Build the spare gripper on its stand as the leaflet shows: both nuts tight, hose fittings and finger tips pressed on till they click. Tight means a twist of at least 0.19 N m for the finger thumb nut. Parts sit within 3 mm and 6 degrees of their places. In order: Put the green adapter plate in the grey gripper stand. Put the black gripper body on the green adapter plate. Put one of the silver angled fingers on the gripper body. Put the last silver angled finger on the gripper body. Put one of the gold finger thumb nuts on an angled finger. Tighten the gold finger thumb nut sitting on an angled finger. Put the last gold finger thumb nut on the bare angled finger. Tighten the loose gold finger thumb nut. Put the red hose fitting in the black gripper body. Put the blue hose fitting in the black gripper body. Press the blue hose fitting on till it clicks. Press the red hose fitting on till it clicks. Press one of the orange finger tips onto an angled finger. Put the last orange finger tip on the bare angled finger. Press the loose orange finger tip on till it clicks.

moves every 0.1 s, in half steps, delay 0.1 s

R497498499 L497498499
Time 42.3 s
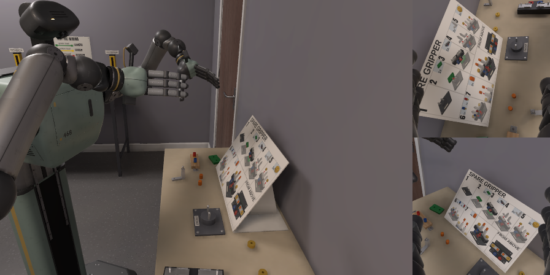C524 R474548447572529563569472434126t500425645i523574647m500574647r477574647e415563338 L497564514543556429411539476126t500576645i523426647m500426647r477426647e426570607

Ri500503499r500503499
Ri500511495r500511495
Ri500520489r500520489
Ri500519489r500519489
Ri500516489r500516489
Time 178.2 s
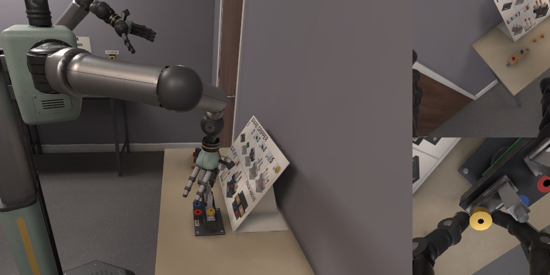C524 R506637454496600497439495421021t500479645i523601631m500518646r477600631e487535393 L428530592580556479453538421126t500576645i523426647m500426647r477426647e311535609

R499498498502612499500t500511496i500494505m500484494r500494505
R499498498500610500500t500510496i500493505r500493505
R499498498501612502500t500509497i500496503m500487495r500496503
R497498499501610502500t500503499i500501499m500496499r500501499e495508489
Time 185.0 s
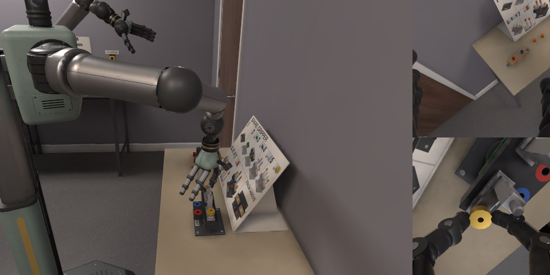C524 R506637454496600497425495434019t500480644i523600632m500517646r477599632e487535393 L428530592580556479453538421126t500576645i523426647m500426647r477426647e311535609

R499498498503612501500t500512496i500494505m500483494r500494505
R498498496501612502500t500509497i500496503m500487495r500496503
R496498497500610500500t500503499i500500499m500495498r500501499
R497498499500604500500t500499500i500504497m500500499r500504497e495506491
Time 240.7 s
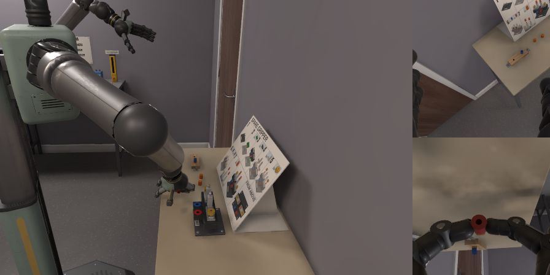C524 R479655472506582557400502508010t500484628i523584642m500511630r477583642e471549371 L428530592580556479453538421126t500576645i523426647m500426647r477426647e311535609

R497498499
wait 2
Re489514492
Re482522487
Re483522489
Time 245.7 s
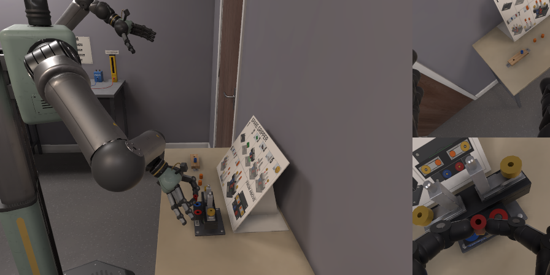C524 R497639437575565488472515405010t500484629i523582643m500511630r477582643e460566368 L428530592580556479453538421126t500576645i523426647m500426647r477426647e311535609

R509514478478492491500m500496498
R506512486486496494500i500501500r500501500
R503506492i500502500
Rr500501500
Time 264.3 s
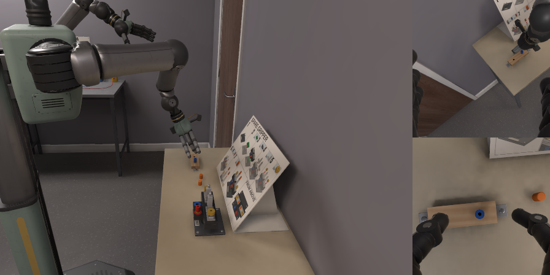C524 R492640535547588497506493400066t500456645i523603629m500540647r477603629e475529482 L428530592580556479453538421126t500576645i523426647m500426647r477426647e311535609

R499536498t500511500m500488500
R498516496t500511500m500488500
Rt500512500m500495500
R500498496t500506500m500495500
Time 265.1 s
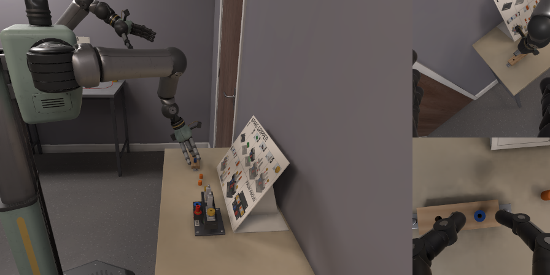C524 R492647535546589496506492400031t500474645i523603629m500523646r477603629e474535484 L428530592580556479453538421126t500576645i523426647m500426647r477426647e311535609

R501528497502500499500t500507498i500496504m500491497r500496503e496528502
R501528497t500502500i500499500m500498500r500500499e499532498
R501520497t500503501i500501499m500498502r500501499
R499510498t500503501i500502498m500499502
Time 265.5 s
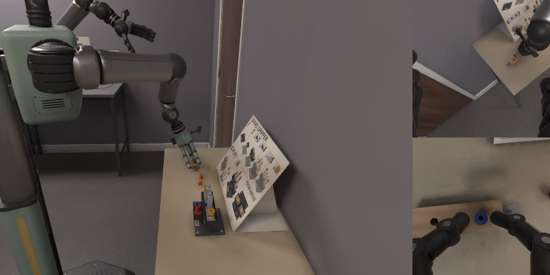C524 R493652536547588496506493400022t500478644i523600631m500518645r477601630e473540483 L428530592580556479453538421126t500576645i523426647m500426647r477426647e311535609

R498502496m500496501
R498498496t500505500m500495500
Rt500505500m500494500
Rt500505500m500494500
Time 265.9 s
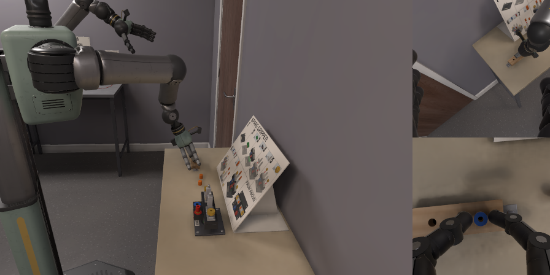C524 R492653535547588496506493400015t500482645i523602629m500515647r477603629e473541484 L428530592580556479453538421126t500576645i523426647m500426647r477426647e311535609

Rt500502500m500498500
Rt500505498i500499501m500491496r500498502
Rt500510496i500495504m500483492r500494505
Rt500514493i500494505m500477488r500494505
Ri500494505m500479489r500494505
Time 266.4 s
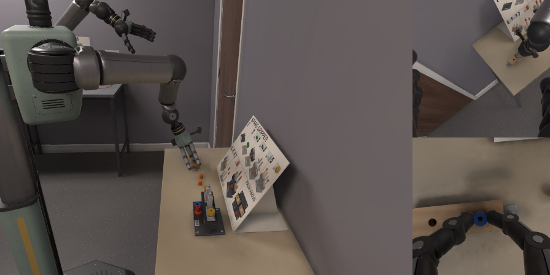C524 R493653535547588496506493400010t500484645i523601630m500512647r477601631e473541484 L428530592580556479453538421126t500576645i523426647m500426647r477426647e311535609

R498494496t500511495i500494505m500483492r500494505
R498474496t500506498i500493505m500490496r500493505
R498452492503502501500i500493505r500493505
R500436469508502503500i500493504r500493504
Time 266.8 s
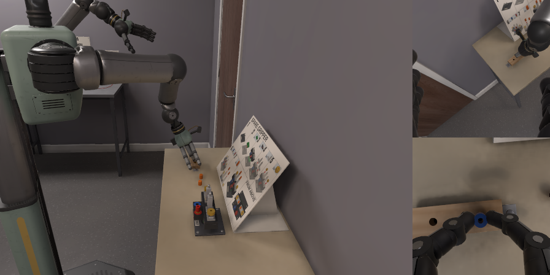C524 R492651536547588497506493400009t500485644i523593637m500512646r477593637e474539483 L428530592580556479453538421126t500576645i523426647m500426647r477426647e311535609

R502430443513504504500i500493504r500494504
R505440417513506504500t500507498i500493504m500489496r500495503
R503454402512506505500t500509497i500493504m500487495r500495502
R504466394509506504500t500511496i500494503m500485493r500498501
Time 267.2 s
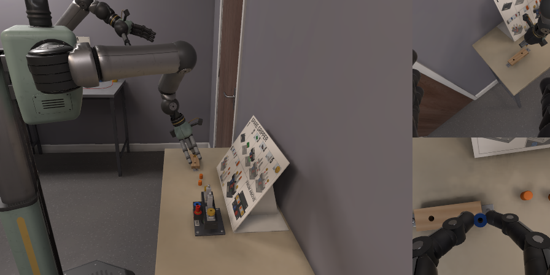C524 R493637525545590502503501400010t500484645i523585642m500512646r477586642e484528469 L428530592580556479453538421126t500576645i523426647m500426647r477426647e311535609

R504474394506506504500t500512495m500482492r500497501e531468403
R502480394504508503500t500513495i500497501m500480491r500496502
R502484391501508502500t500511495m500482492
R502488391498508501500t500507498i500498501m500489496r500496501
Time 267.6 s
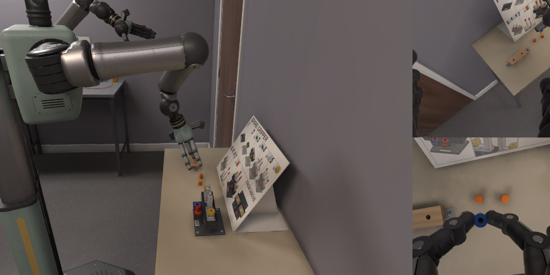C524 R494631502542590506498507400009t500485644i523579645m500511646r477581644e491521447 L428530592580556479453538421126t500576645i523426647m500426647r477426647e311535609

R504490390496510500500t500506498m500490497
R505494392493510499500m500490496
R503498393491510500500e498490434
R503502393488512499500r500501500
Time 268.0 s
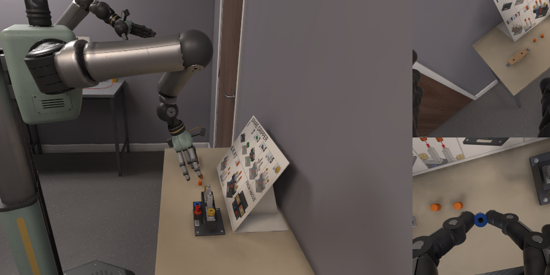C524 R495629479543590500492504400010t500484645i523577646m500512647r477577645e493519427 L428530592580556479453538421126t500576645i523426647m500426647r477426647e311535609

R503506393487512497500t500507497i500501500m500489495
R503514393487510496500m500490496
R504522399487508497500
R503530422
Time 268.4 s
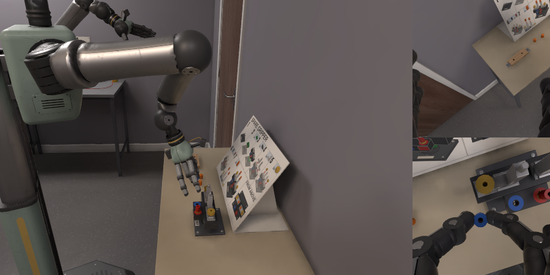C524 R496631455544589489484496401010t500484645i523578645m500512647r477578645e492519414 L428530592580556479453538421126t500576645i523426647m500426647r477426647e311536609

R500532448497502499500i500500499e492536450
R500520473e495532469
R500506491499500498500
hold
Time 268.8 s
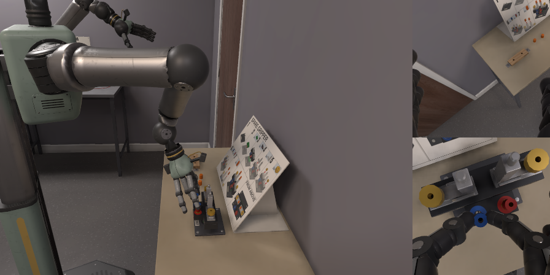C524 R497637443544589485482493402010t500484645i523578645m500512647r477578645e490525403 L428530592580556479453538421126t500576645i523426647m500426647r477426647e311535609

hold
hold
hold
R502502499
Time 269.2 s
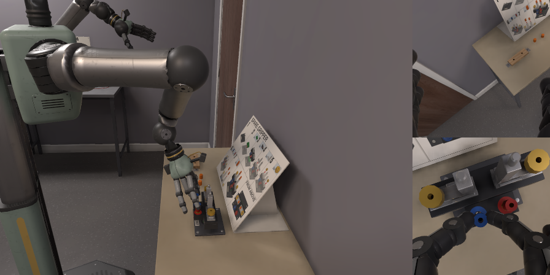C524 R497637443544588485482492402010t500484645i523578645m500512647r477578645e490526403 L428530592580556479453538421126t500576645i523426647m500426647r477426647e311535609

R505504502
R503504501
R500504500498498501500
R499506498
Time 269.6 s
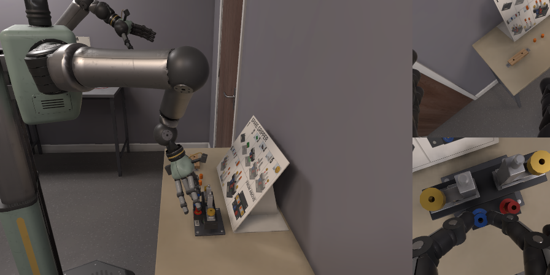C524 R497638443544588485482493402010t500484645i523578645m500512647r477578645e490526404 L428530592580556479453538421126t500576645i523426647m500426647r477426647e311535609

R499506498500500500500
R498508496
R499508498
R499506498
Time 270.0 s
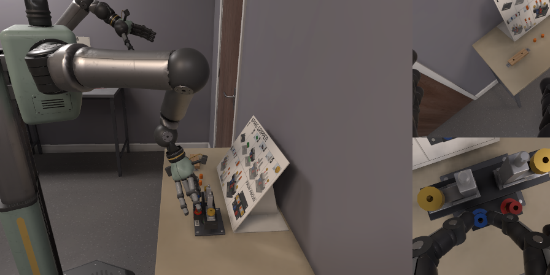C524 R497639443544588484482492402010t500484645i523578645m500512647r477578645e491527404 L428530592580556479453538421126t500576645i523426647m500426647r477426647e311535609

hold
hold
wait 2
R497500499t500505498m500492497
R499502498t500502499m500497499e498512492
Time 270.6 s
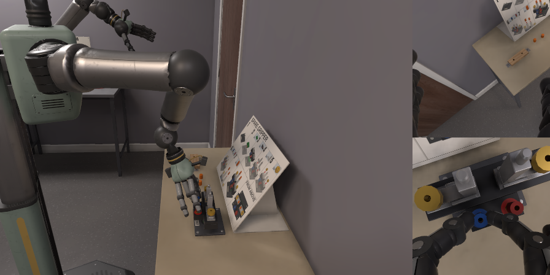C524 R497640443544588485482492402010t500484645i523578645m500512647r477578645e491528404 L428530592580556479453538421126t500576645i523426647m500426647r477426647e311535609

R499502498t500499500m500501500
hold
Rt500499500
Rt500499500m500501500
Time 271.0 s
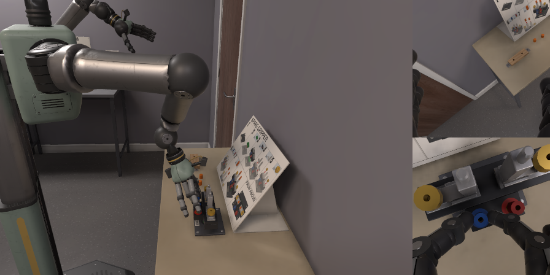C524 R497641443544588485482492402013t500483645i523578645m500514647r477578645e490529403 L428530592580556479453538421126t500576645i523426647m500426647r477426647e311535609

Rt500497500i500502499m500503500r500502499
Rt500496500m500504500
Rt500498500i500508496r500508496
Ri500515492r500515492
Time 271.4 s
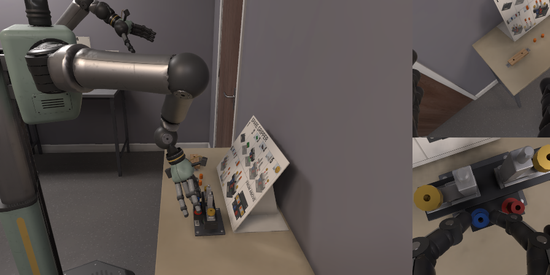C524 R497641443544588485482492402019t500480645i523580644m500517647r477579644e490529403 L428530592580556479453538421126t500576645i523426647m500426647r477426647e311535609

R499496498i500516491m500502500r500516490
R496488497i500512492r500513491
R496480497t500501500i500510492m500497499r500511491
R497480499t500505500m500494499
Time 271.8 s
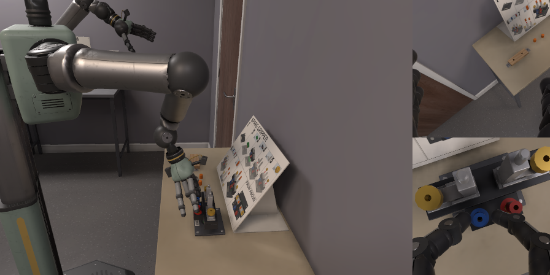C524 R497639443544588485482492402021t500480645i523597634m500519647r477597634e490529403 L428530592580556479453538421126t500576645i523426647m500426647r477426647e311535609

R497484499m500494500
R499490498t500505500m500495500
R499494498t500505500m500495500
Rt500505500m500495500
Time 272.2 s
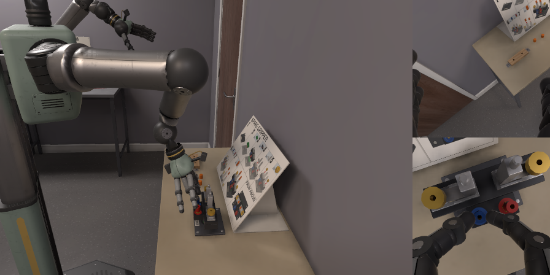C524 R497636443544588485482492402010t500485645i523602630m500512647r477602629e490527402 L428530592580556479453538421126t500576645i523426647m500426647r477426647e311535609

R497500499t500505500m500495500
R499502498t500505500m500495500
R499502498t500505500m500496500
R499506498t500505500m500497500
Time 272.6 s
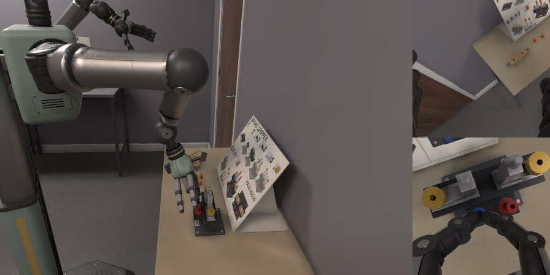C524 R497637443544588485482492402000t500490645i523602629m500507647r477602629e490527402 L428530592580556479453538421126t500576645i523426647m500426647r477426647e311535609

R499510498t500509496i500498501m500486493r500498502
R499516498t500514493i500494505m500478488r500494505
R498520496t500515492i500494505m500475486
R498526496t500527483i500494505m500458468r500494505
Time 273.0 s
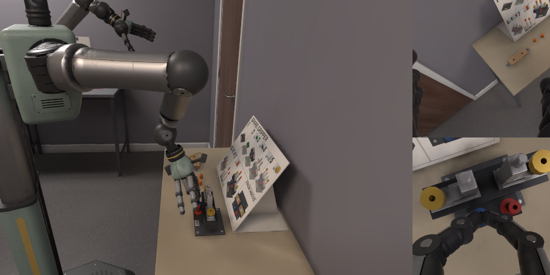C524 R497638444545588485482492402000t500493645i523599632m500507647r477599632e490528403 L428530592580556479453538421126t500576645i523426647m500426647r477426647e311535609

R500528496t500534475i500494505m500450453r500494505
Ri500493505m500449453r500493505
R503524496t500533476m500450454
R503510496t500524484i500499500m500460469r500500499
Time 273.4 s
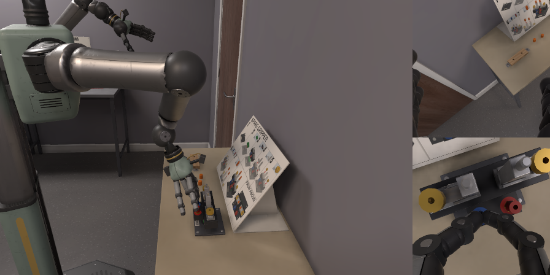C524 R497639444545588484482492402000t500493644i523591638m500507647r477592638e490529403 L427530592580556479453539421126t500576645i523426647m500426647r477426647e311535609

R502498495t500504496i500508494m500486491r500508494
R503490496t500488501i500512491m500509499r500511492
R498486496t500486501i500511492m500513500r500510493
R495486498m500515501
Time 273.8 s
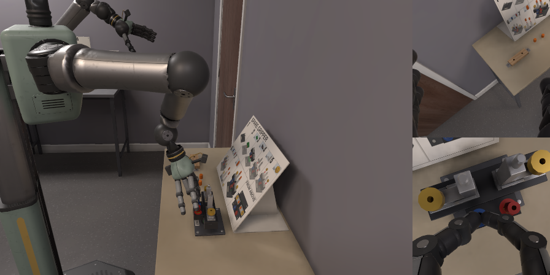C524 R498638443544588485482492402002t500489644i523599632m500509645r477599632e490528402 L429530592580556479452538421126t500576645i523426647m500426647r477426647e311535609

R495492498t500493501m500508501
Rt500498500m500502500
hold
R501502497i500502498
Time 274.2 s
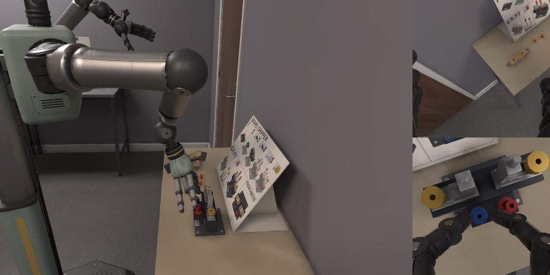C524 R497636443544588485482492402022t500480645i523601631m500520647r477601630e490527402 L428530592580556479453539421126t500576645i523426647m500426647r477426647e311535609

R499502498r500502498
R499504498
R497508499
R496514497
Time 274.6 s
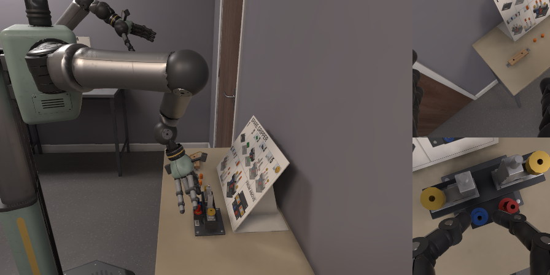C524 R497637443544588485482492402022t500480645i523601631m500519647r477601631e490527402 L428530592580556479453538421126t500576645i523426647m500426647r477426647e311535609

R499516498t500501500i500502498m500498500r500502498
R501514497t500505500m500495500
R499512498
Rt500505500i500502498m500495500r500502498
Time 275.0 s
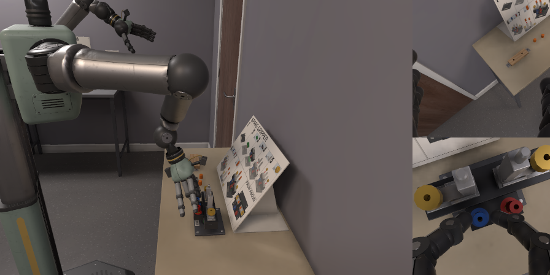C524 R497640443544588484482492402017t500482645i523601631m500517647r477601631e490530403 L428530592580556479453538421126t500576645i523426647m500426647r477426647e311535609

Rt500499500m500495500
Rm500495500
Rt500514494i500501499m500481491r500501499
Rt500528485i500498501m500464476r500498501
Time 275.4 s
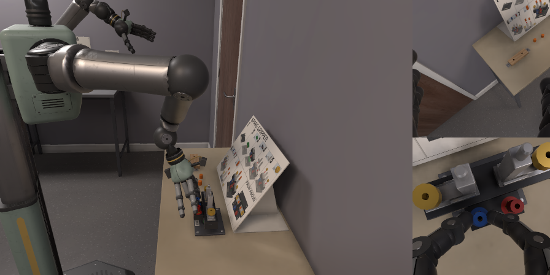C524 R497641443544588484482492402012t500482645i523600632m500512647r477600631e490530403 L428530592580556479453538421126t500576645i523426647m500426647r477426647e311535609

Rt500537477i500495504m500455462r500495504
Rt500534479i500494504m500456464r500494505
Rt500534479i500496503m500455463r500496503
Ri500498502r500497502
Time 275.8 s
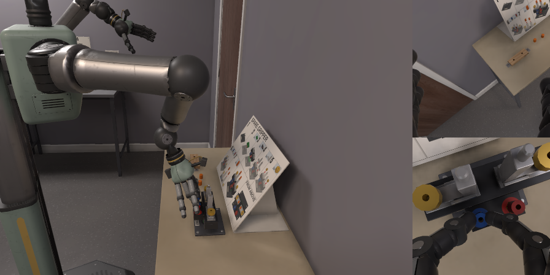C524 R497641443544588485482492402007t500486644i523591639m500511646r477593638e490530403 L429530592580556479453538421126t500576645i523426647m500426647r477426647e311535609

Rr500497502
hold
Rt500533480i500499501r500497502
hold
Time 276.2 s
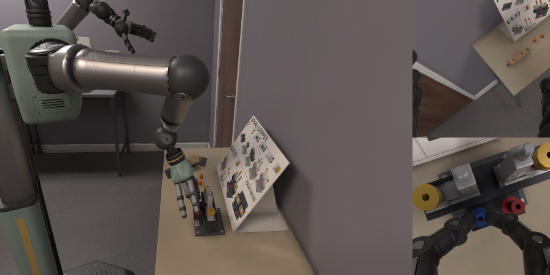C524 R497641443544588485482492402007t500486644i523590639m500511646r477589640e490530403 L428530592580556479453538421126t500576645i523426647m500426647r477426647e311535609

R498496496
R498494496
R499494498
R497494499
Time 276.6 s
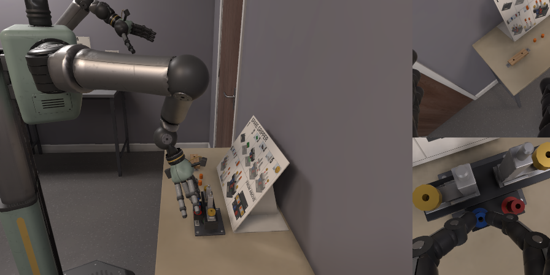C524 R497641443544588485482492402007t500486644i523588641m500511646r477588641e490530403 L428530592580556479453538421126t500576645i523426647m500426647r477426647e311535609

Rt500532480m500455464
hold
hold
R497498499t500517492m500474486
R497500499t500501500i500501500m500499500
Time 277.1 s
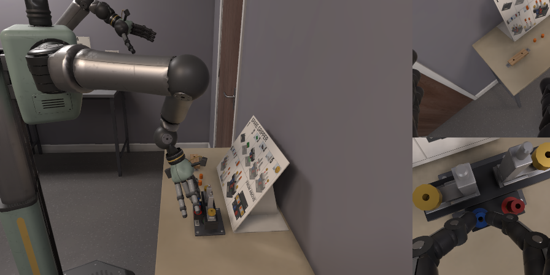C524 R497641443544588485482492402007t500486644i523587641m500511646r477588641e490530403 L429530592580556479453538421126t500576645i523426647m500426647r477426647e311535609

Rt500499500m500501500
hold
Rt500500499
Rt500500499i500499501m500500499
Rt500498499i500498501m500502499
